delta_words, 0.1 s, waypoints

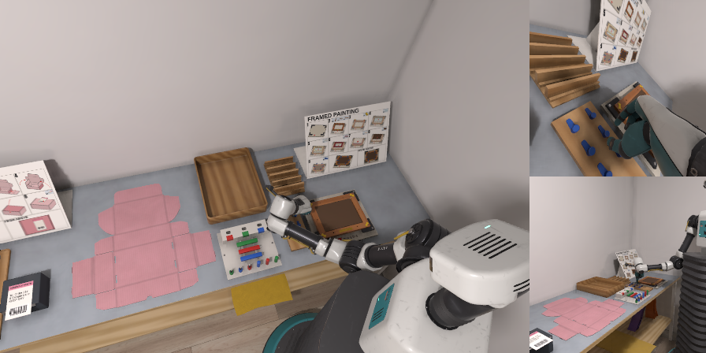R 210 1235 690, 5 100 4, 78 -7 62, 13, tips 15 27 125, 15 66 126, 6 44 75, -10 40 67, -22 39 60. Base. Camera 1292, 5 82 57, 100 -6 0

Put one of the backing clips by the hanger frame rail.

R down 10 away 2 tipaway 0t500500500i500500500m499500500r500500499l500500500 B500500500
